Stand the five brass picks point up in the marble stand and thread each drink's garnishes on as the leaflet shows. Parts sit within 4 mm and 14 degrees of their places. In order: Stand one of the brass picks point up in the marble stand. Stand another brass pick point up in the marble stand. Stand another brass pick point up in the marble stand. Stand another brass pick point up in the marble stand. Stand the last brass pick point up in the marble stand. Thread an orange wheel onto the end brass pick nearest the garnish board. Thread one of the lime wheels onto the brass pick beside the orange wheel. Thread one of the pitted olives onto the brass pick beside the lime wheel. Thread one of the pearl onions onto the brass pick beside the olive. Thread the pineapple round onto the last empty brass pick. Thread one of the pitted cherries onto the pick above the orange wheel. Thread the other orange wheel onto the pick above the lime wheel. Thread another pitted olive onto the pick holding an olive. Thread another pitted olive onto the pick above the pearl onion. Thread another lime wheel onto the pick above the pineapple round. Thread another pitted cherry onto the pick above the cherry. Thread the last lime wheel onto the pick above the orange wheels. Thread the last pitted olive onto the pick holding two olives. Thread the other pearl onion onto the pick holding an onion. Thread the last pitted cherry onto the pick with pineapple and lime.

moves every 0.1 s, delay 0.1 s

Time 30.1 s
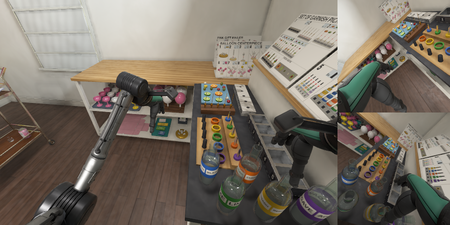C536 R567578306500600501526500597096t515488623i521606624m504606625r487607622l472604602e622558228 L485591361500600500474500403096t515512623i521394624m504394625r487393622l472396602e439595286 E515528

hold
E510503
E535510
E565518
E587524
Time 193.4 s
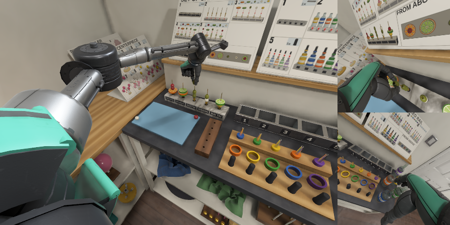C541 R596560273500600501565500576096t515488623i521606624m504606625r487607622l472604602e613552185 L523593407507600502529500404005t515468624i515439625m507456569r490459561l479461556e455536335 E541535

L500505500
L500507500
L500510500
L500512500
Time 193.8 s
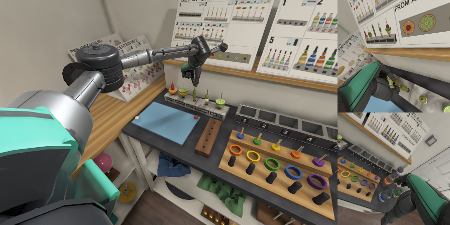C541 R596560273500600501565500576096t515488623i521606624m504606625r487607622l472604602e613552185 L523596407507600502529500404005t515468624i515439625m507456569r490459561l479461556e456538335 E541535

L500513500t499497499i500503499l500500499
L500511500t500499500i500501500l500500499
L499509500t500501500i500499500l500500501
Li500499500l500500501
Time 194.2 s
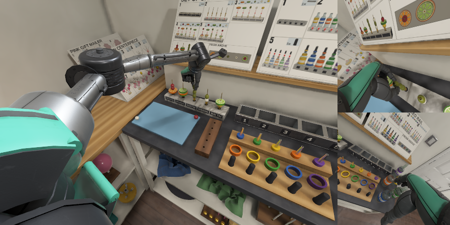C541 R596560273500600501565500576096t515488623i521606624m504606625r487607622l472604602e613552185 L523601407507600502529500404007t515469624i515438626m507456569r490459561l478460555e457539335 E541535

L500501500t500502500i500498500
Lt500503500i499497500
Lt500503500i499497500
Li500497500m500500502r500500502l501500501
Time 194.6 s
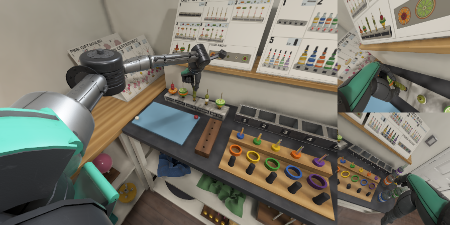C541 R596560273500600501565500576096t515488623i521606624m504606625r487607622l472604602e613552185 L523601407507600502529500404011t515472624i515435626m507456569r490459561l478460556e457540335 E541535

Lm500501503l500500502
L499499499m500501504r500500502
L499492499m500500502r500500502l500500502
L499483499m500500502r500500502
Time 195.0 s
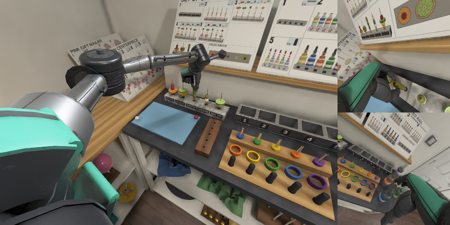C541 R596560273500600501565500576096t515488623i521606624m504606625r487607622l472604602e613552185 L523601407507600502529500404012t515472624i515434626m507457572r490459564l478461558e456539335 E541535

L495479494e490489500
L489482488m500500502r500501501l501500501
L478488481r500501501
L469493476
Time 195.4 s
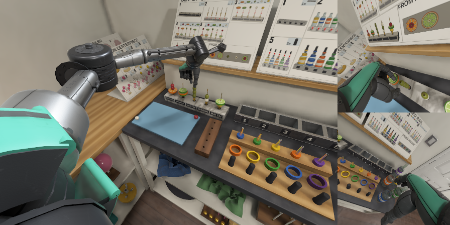C541 R596560273500600501565500576096t515488623i521606624m504606625r487607622l472604602e613552185 L519593403507600502529500404012t515472624i515433626m507457574r490460566l479461559e448536334 E541535

L460501478
L455509483
L451516487
L450517488
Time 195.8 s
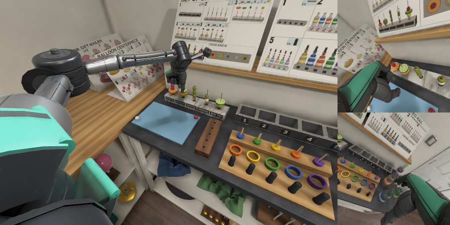C541 R596560273500600501565500576096t515488623i521606624m504606625r487607622l472604602e613552185 L501596395507600503529501404012t515472624i515433626m507457574r490460566l479461560e430537329 E541535

L449517488
L449516487
L450516488
L450516488
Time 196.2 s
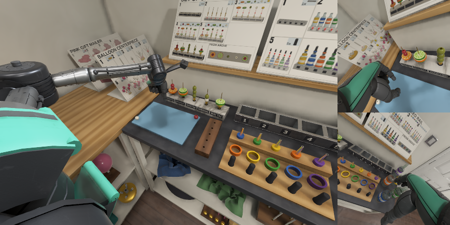C541 R596560273500600501565500576096t515488623i521606624m504606625r487607622l472604602e613552185 L480602390507600503529501404012t515472624i515433626m507457574r490460566l479461560e412539320 E541535

L450516488
L450516488
Re500500501 L451516488e472502468
L454515488
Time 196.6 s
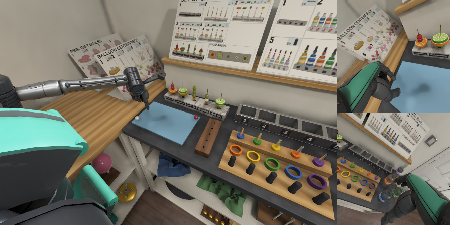C541 R596560273500600501565500576096t515488623i521606624m504606625r487607622l472604602e613552185 L459609385506600502529500404012t515472624i515433626m507457574r490460566l479461560e399539307 E541535

L463512491
L473509494
L486504497
hold
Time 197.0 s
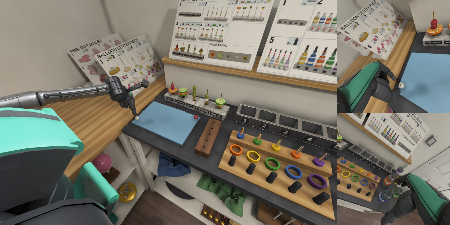C541 R596559273500600501565500576096t515488623i521606624m504606625r487607622l472604602e613552185 L448613382507600502529500404012t515472624i515433626m507457574r490460566l479461560e394539299 E541535

L500500500
L500500500
L500501500
L501507502
L503515505
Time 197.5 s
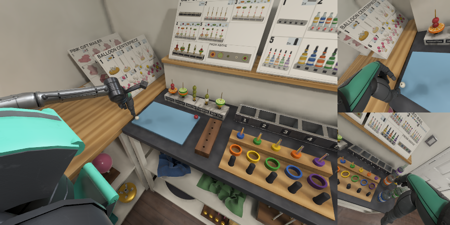C541 R596559273500600501565500576096t515488623i521606624m504606625r487607622l472604602e613552185 L448614383507600502529500404012t515472624i515433626m507457574r490460566l479461560e394539299 E541535

L504519505
L503519504
L501517501
L500512500t500498500i500503500
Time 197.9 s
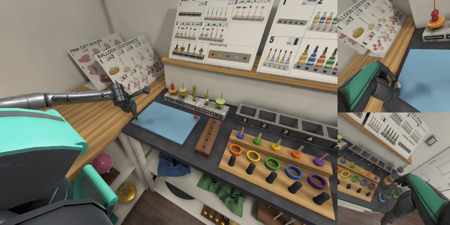C541 R596560273500600501565500576096t515488623i521606624m504606625r487607622l472604602e613552185 L449622384506600502529500404012t515472624i515433626m507457574r490460566l479461560e397539303 E541535

L500507499t500495500i500506500
L500504500i500506500
Lt500495500i501506500
Lt500497499i500504499
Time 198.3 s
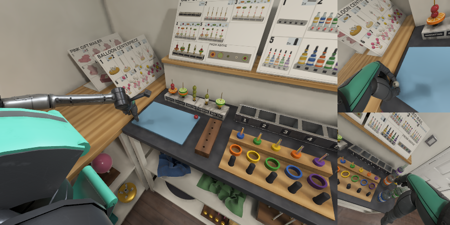C541 R596560273500600501565500576096t515488623i521606624m504606625r487607622l472604602e613552185 L449624384507600502529500404007t515469625i515438626m507457574r490460566l479461560e398539304 E541535

Lt501496498i501505498m500500497r500499498l500500498
Lr500500497
Lm500500497l500500497
L500500500m500500497r500500497
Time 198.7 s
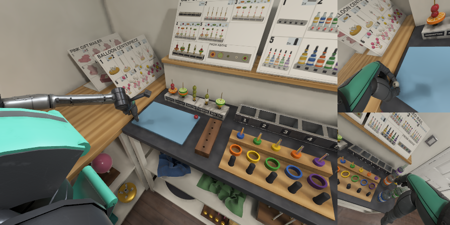C541 R596560273500600501565500576096t515488623i521606624m504606625r487607622l472604602e613552185 L449624384507600502529500404007t515470624i516439625m507457571r490460563l479461557e398539304 E541535

L500499500
L500491500m500500498l500499498
L501480500
L507472500
L516470500
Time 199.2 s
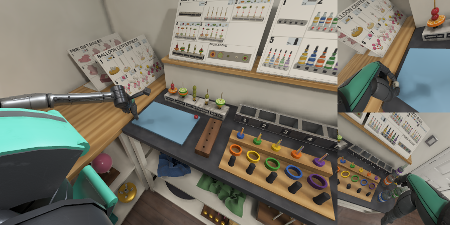C541 R596560273500600501565500576096t515488623i521606624m504606625r487607622l472604602e613552185 L449619384507600502529500404007t515470624i516439625m507457569r490460561l479460555e396539303 E541535

L531474502
L543479504
L551482504
L553482504
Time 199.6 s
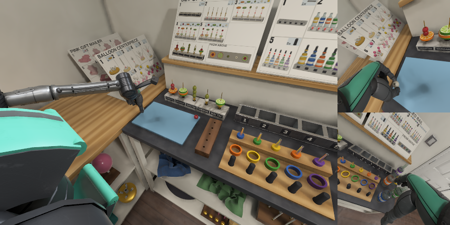C541 R596560273500600501565500576096t515488623i521606624m504606625r487607622l472604602e613552185 L463609385507600502529500404007t515470624i516439625m507457569r490460561l479460555e403539310 E541535

L554482504
L554482504
L554482504e538494528
L554482504
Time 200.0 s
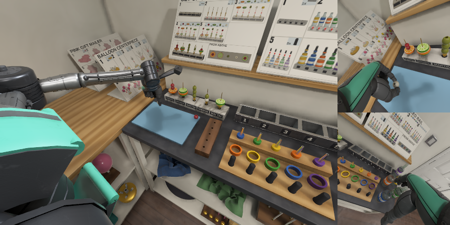C541 R596559273500600501565500576096t515488623i521606624m504606625r487607622l472604602e613552185 L485602387507600502529500404007t515470624i516439625m507457569r490460561l479460555e417538323 E541535

L553481505
L553484504
L554486506
L555489507
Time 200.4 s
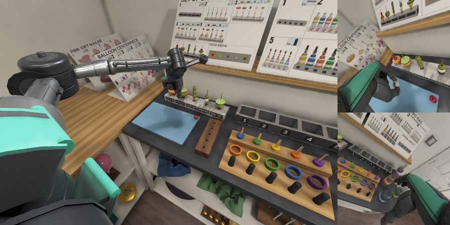C541 R596560273500600501565500576096t515488623i521606624m504606625r487607622l472604602e613552185 L507595389507600502529500404007t515470624i516439625m507457569r490460561l479460555e435536331 E541535

L554492509e553495511
L552495510e553495507
L542496509
L530498506
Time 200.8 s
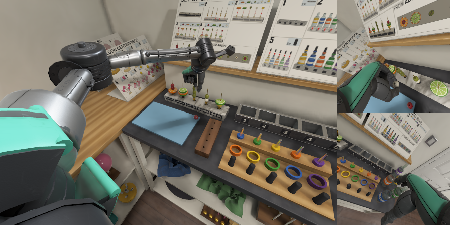C541 R596560273500600501565500576096t515488623i521606624m504606625r487607622l472604602e613552185 L529592393506600501529500404007t515470624i516439625m507457569r490460561l479460555e456535335 E541535

L515498504
hold
hold
hold
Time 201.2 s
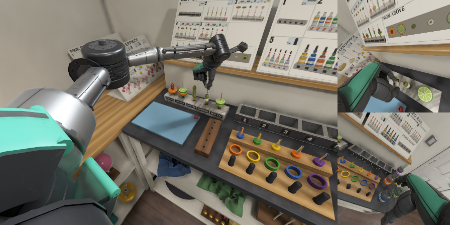C541 R596559273500600501565500576096t515488623i521606624m504606625r487607622l472604602e613552185 L535592394507600502529500404007t515470624i516439625m507457569r490460561l479460555e460535335 E541535

L504501505
L507503510
L507504510
L504504506
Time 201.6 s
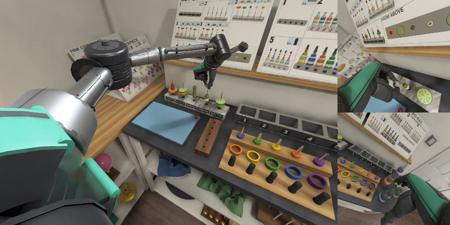C541 R596559273500600501565500576096t515488623i521606624m504606625r487607622l472604602e613552185 L537593397507600502529500404007t515470624i516439625m507457569r490460561l479460555e464536334 E541535

L501504503
L500505501
L500508500
L500510499
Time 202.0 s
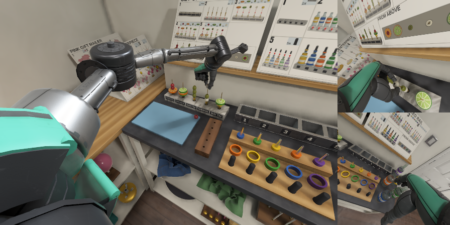C541 R596559273500600501565500576096t515488623i521606624m504606625r487607622l472604602e613552185 L538595398507600502529500404007t515470624i516439625m507457569r490460561l479460555e465537334 E541535

L500511499
L500511500
L500512500
L499512500i500503499m500500499
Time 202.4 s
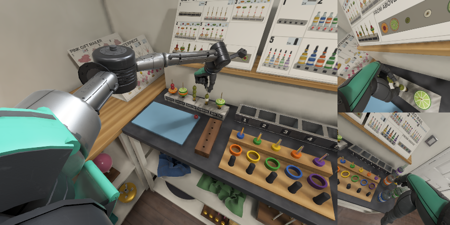C541 R596559273500600501565500576096t515488623i521606624m504606625r487607622l472604602e613552185 L538600398507600502529500404007t515470624i516439625m507457569r490460561l479460555e465539334 E541535

L499509500t500499500i500501500m500500499
L500506500t500501500i500499500m500500501
Lt500502500i500499500m500500501
Lt500502500i500498500
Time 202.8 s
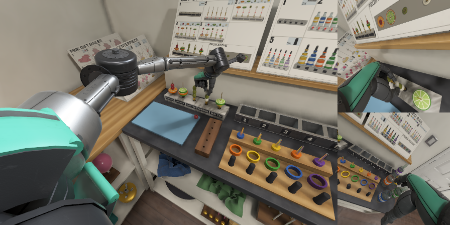C541 R596559273500600501565500576096t515488623i521606624m504606625r487607622l472604602e613552185 L537604398507600502529500404009t515471624i516438626m507457569r490460561l479460555e466540334 E541535

Lt500502500i500498500
Li500497500l500500501
L499498500i499497500m500500502r500500502l500500502
L499491500
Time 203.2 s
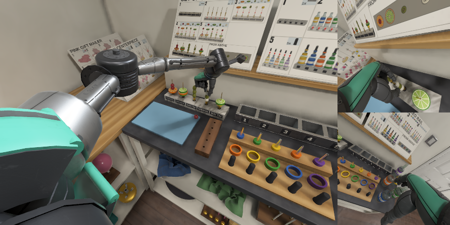C541 R596559273500600501565500576096t515488623i521606624m504606625r487607622l472604602e613552185 L538604398507600502529500404012t515473624i516435626m507456569r490460561l478460555e466540334 E541535

L499483498t500501500m499501503r500500503l500500502e498490501
L495480494i500499500m499500502
L489483488m500500502r500500502l500500501
L482489481m500499502r500500502l500500501
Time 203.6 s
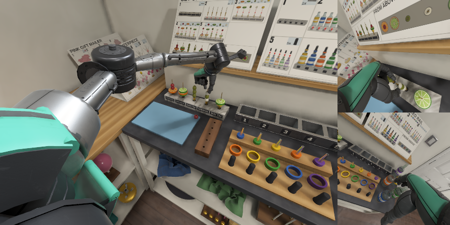C541 R596560273500600501565500576096t515488623i521606624m504606625r487607622l472604602e613552185 L536597396507600502529500404013t515473624i515433626m506457573r490460564l478460558e461537335 E541535

L478497476
L478510475l501501502
L481523476
L483534476e481508498
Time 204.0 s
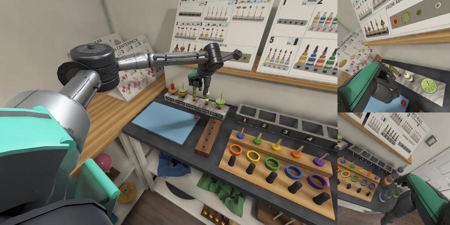C541 R596559273500600501565500576096t515488623i521606624m504606625r487607622l472604602e613552185 L528598387507600502529500404014t515473624i515433626m506456574r490460566l479460559e450538334 E541535

L484537477e485508498
L487531481
L491522487
L496511494
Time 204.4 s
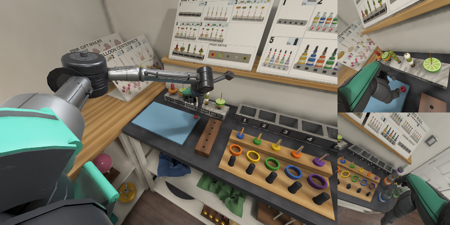C541 R596560273500600501565500576096t515488623i521606624m504606625r487607622l472604602e613552185 L522612378507600502529500404014t515473624i515433626m506456574r490460566l479461560e445541334 E541535

L498504498
hold
hold
L502507502
L503516505
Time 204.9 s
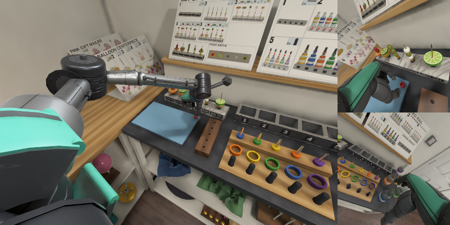C541 R596560273500600501565500576096t515488623i521606624m504606625r487607622l472604602e613552185 L521614377507600502529500404014t515473624i515433626m506456574r490460566l479461560e445542334 E541535

L503521504
L502520503
L500516501
L499511500t500499501i500504500
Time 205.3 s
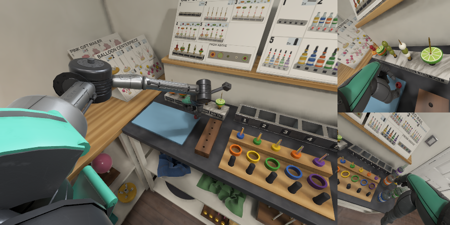C541 R596560273500600501565500576096t515488623i521606624m504606625r487607622l472604602e613552185 L522622379507600502529500404014t515473624i515433626m506456574r490460566l479461560e448545334 E541535

L500506500t500496501i500506500
L500504500t500496500i500506500
Lt500494500i500506500
Lt500497499i500503499
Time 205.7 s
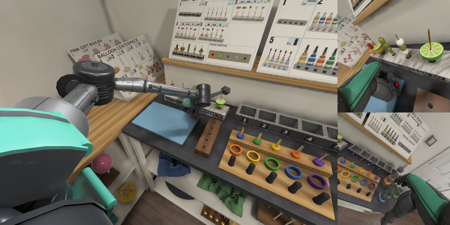C541 R596560273500600501565500576096t515488623i521606624m504606625r487607622l472604602e613552185 L522624379507600502529500404009t515471625i515437626m506456574r490460566l479461560e448546334 E541535

Lt501495498i501505498m500500498r500500498l500500498
Lm500500497r500500497
Lt501493499i501506499l500500497
Lt500494499m500500497r500500497
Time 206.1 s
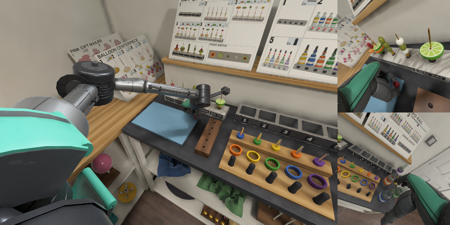C541 R596560273500600501565500576096t515488623i521606624m504606625r487607622l472604602e613552185 L522625379507600502529500404008t515470624i516438625m506456572r490460564l479461558e448546334 E541535

L500498499
L500492499m500500497r499499498l500499498
L501483500
L504472501e499487501
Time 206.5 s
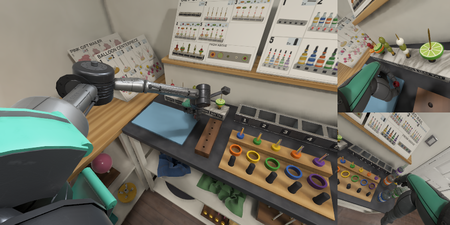C541 R596560273500600501565500576096t515488623i521606624m504606625r487607622l472604602e613552185 L522622379507600502529500404008t515470624i515438626m506456569r490459561l479460556e447545334 E541535

L509465501
L518461501
L526462501
L532462503
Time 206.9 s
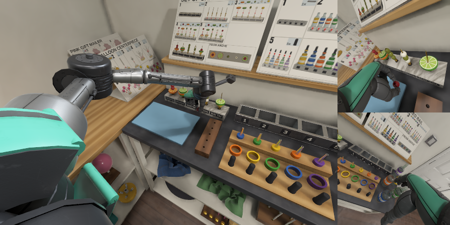C541 R596560273500600501565500576096t515488623i521606624m504606625r487607622l472604602e613552185 L528608379507600502529500404008t515470624i515438626m506456568r490459561l478460555e451540335 E541535

L534465504
L536470506e534487499
L535476508
L529484509
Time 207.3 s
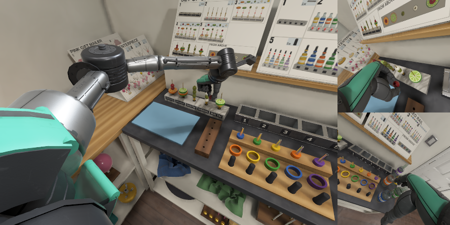C541 R596560273500600501565500576096t515488623i521606624m504606625r487607622l472604602e613552185 L542595381507600502529500404008t515470624i515438626m506456568r490459561l478460555e465535334 E541535

L520492507
L510498504
L503499502
hold
